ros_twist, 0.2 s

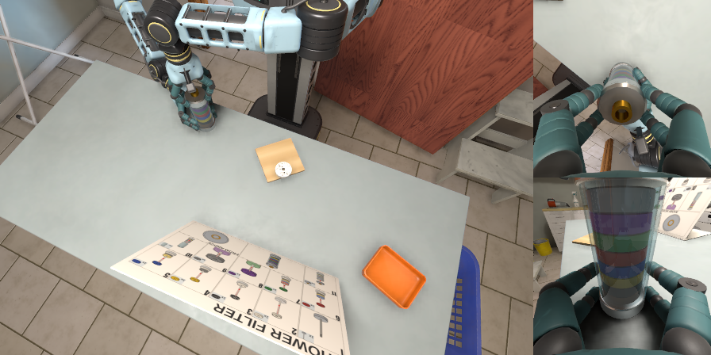R 434 -98 32, 41 90 -17, 91 -42 0, 51, tips 19 -33 130, 19 35 131, -19 36 131, -19 -36 131. L 436 -95 143, 0 0 -100, 70 -71 0, 42, tips 19 29 130, 19 -30 131, -19 -30 131, -19 29 131. Base. Camera 794 294 725, -34 -17 -93, -41 91 -1

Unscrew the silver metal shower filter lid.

right_twist: {linear: {x: 0.000, y: 0.000, z: 0.000}, angular: {x: 0.00, y: 0.00, z: 0.00}}
right_gripper: {position: 0.037}
right_thumb: {thumb_x: 0.000, thumb_y: 0.000, thumb_z: 0.000}
right_index: {index_x: 0.000, index_y: 0.000, index_z: 0.000}
right_middle: {middle_x: 0.000, middle_y: 0.000, middle_z: 0.000}
right_ring: {ring_x: 0.000, ring_y: 0.000, ring_z: 0.000}
left_twist: {linear: {x: -0.004, y: -0.003, z: 0.001}, angular: {x: 0.02, y: -0.03, z: 2.09}}
left_gripper: {position: 0.028}
left_thumb: {thumb_x: 0.000, thumb_y: 0.000, thumb_z: 0.000}
left_index: {index_x: 0.000, index_y: 0.000, index_z: 0.000}
left_middle: {middle_x: 0.000, middle_y: 0.000, middle_z: 0.000}
left_ring: {ring_x: 0.000, ring_y: 0.000, ring_z: 0.000}
cmd_vel: {linear: {x: 0.000, y: 0.000}, angular: {z: 0.00}}
